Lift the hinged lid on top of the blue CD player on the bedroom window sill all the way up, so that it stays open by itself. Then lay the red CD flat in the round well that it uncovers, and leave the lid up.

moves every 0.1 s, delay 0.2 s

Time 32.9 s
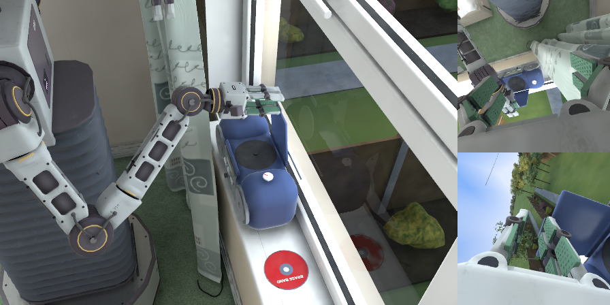C545 R531695492595521524480598495030e415735418 L459643522500600501477499597112e405602605

hold
hold
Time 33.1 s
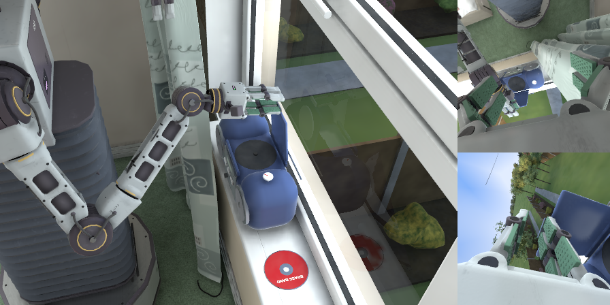C545 R531695492595521524480598495030e414735419 L459643522500600501477499597112e405602605

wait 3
R495496499
R491492497
R481491492500501501500
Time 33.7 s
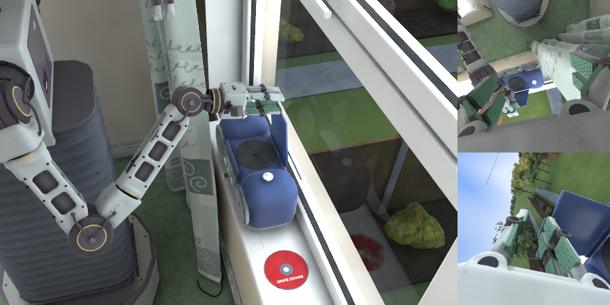C545 R531695492595521524480598495030e414735419 L459643522500600501477499597112e405602605

R472493484500501502497
R475501470499501504500
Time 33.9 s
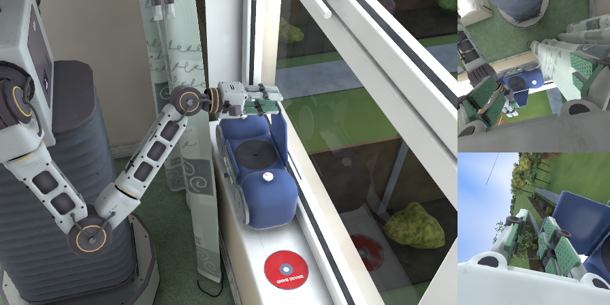C545 R529694491595521524480598495030e414735418 L459643522500600501477499597112e405602605

R485510458499502507496
R491516451499503509500
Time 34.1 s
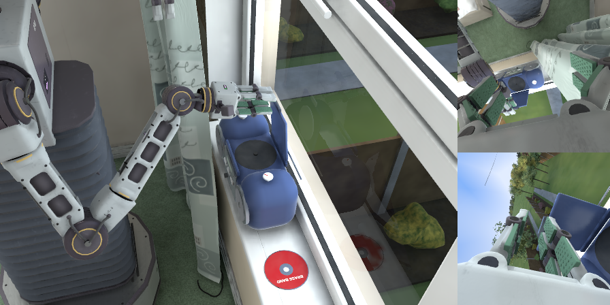C545 R524693488595522523478598495028e411736415 L459643522500600501477499597112e405602605

R493518448498503509500
R494517447498503509500e480490470
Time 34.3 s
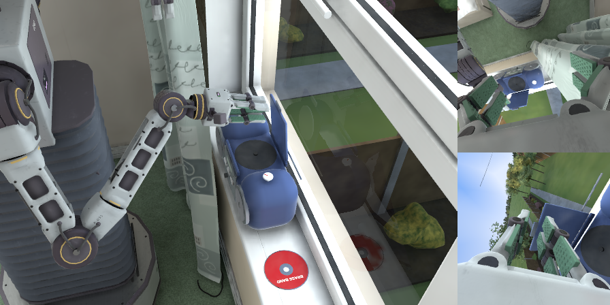C545 R520695479594527522474596494024e406735408 L458643522500600501477499597112e405602605

R494517447498503510495e480490473
R493518449499503510500
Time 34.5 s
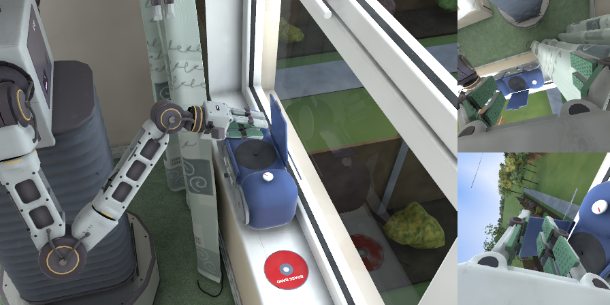C545 R519699468592534520467594494024e402733400 L459643522500600501477499597112e405602605

R494520451499504509500
R497522452498504509497
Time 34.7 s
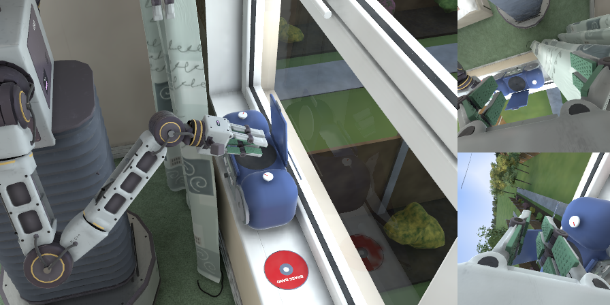C545 R518703456590541517460591493019e397731394 L459643522500600501477499597112e405602605

R499524456498503509494e487492485
R502528459498503509500
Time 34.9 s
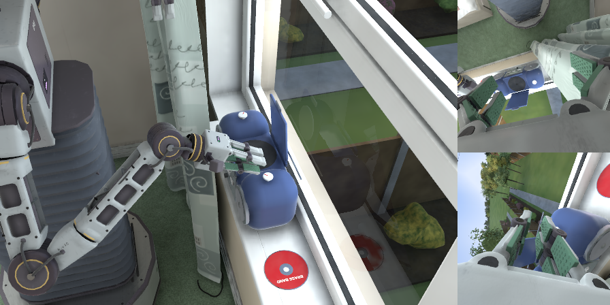C545 R517708445587547515454588494019e392728388 L459643522500600501477499597112e405602605

R504531464498503508496
R507534469499503507500
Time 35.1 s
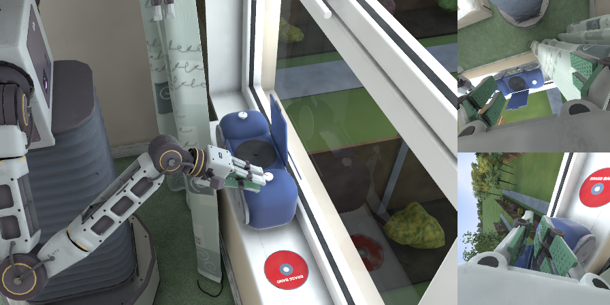C545 R517713435584553513448585494013e389726385 L459643522500600501477499597112e405602605

R509539473499503507500
R513543478499502507500e506501502
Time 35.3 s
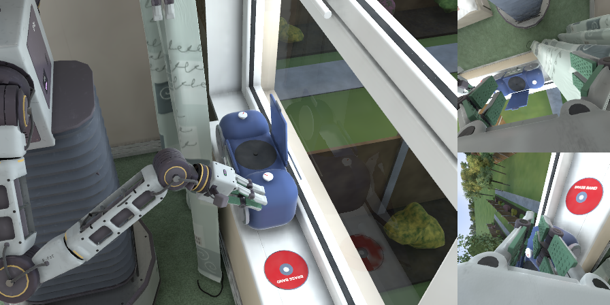C545 R518720427581558510442581494008e387725382 L459643522500600501477499597112e405603605

R516546482499502507492e511503505
R517547485499502506500e514503506
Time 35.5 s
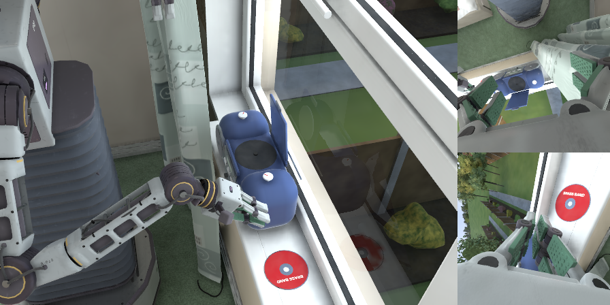C545 R520729421578562508438578495008e386724381 L459643522500600501477499597112e405602605

R516544488498502505500e514503507
R515539493499501503500e514504509
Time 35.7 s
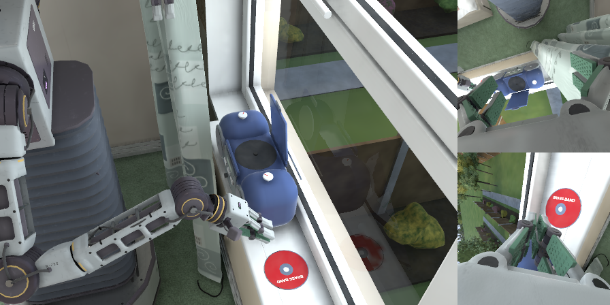C545 R524740417574567507434575495000e388725382 L459643522500600501477499597112e405602605

R514532498500501502500e513505510
R511524502e512506510
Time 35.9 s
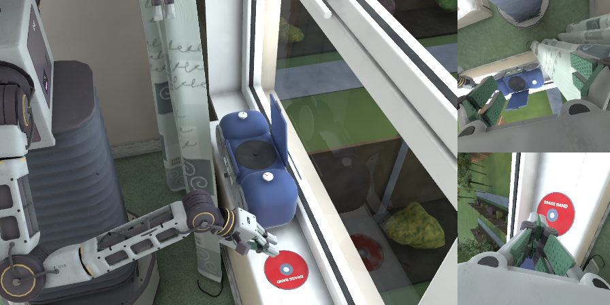C545 R528750414572570505431572495000e391725384 L459643522500600501477499597112e405602605

R508517503
R503508502
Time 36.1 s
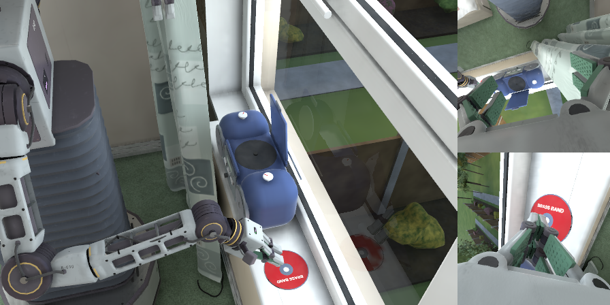C545 R531758413570571505429571495000e393726386 L459643522500600501477499597112e405602605

hold
hold
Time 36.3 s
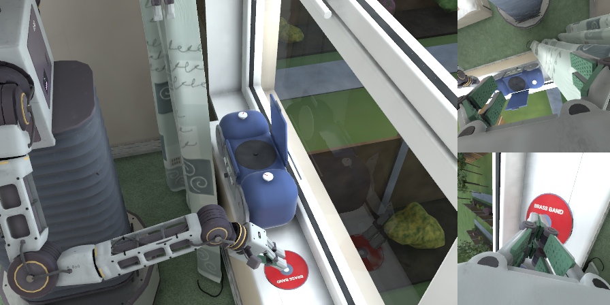C545 R533763413570571505429570496000e395727387 L459643522500600501477499597112e405603605

hold
hold
